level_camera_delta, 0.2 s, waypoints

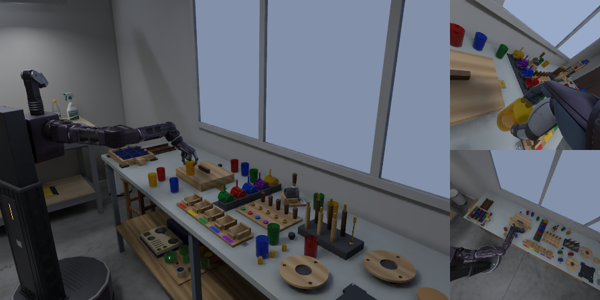R -193 571 1550, 1 100 0, 96 -1 -28, 40, tips 13 13 104, 20 67 105, 6 65 105, -9 35 47, -18 35 43. Base. Camera 732, -1 31 95, 100 2 0

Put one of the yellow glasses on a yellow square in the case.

R459497540501485501485t501516497i499492499m500493498r500500500l500500500 B500500500
